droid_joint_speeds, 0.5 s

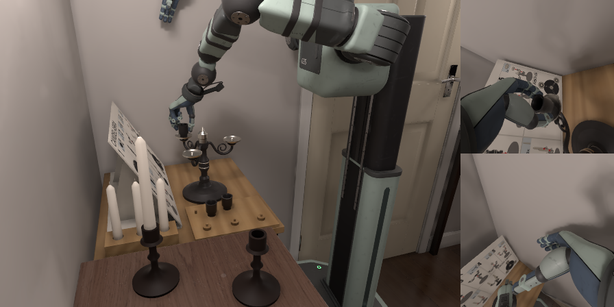R joints 170 -1 14 95 38 -50 67, 516 -206 539, 32 34 -89, 20 -94 -28, 81, tips 13 -10 103, 18 89 104, 3 90 105, -11 90 102. L joints 108 -3 58 92 35 13 -36, 486 -116 201, -1 0 -100, -75 66 1, 35, tips 13 -15 104, 20 -63 105, 5 -63 105, -8 -35 48. Torso joints 805. Base. Camera 515 884 515, -16 -91 -38, -98 18 -1

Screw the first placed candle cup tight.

[0.00, -0.01, 0.01, 0.00, 0.00, 0.00, 0.00, 0.00, 0.000, 0.000, 0.000, 0.000, 0.000, 0.000, 0.000, 0.000, 0.000, 0.000, 0.000, 0.000, -0.07, -0.46, 0.17, -0.36, 0.98, 0.07, 1.35, 0.85, -0.001, -0.013, -0.002, -0.002, 0.008, -0.002, 0.000, 0.008, -0.001, 0.000, 0.002, 0.015, 0.000, 0.000, 0.000, 0.000]
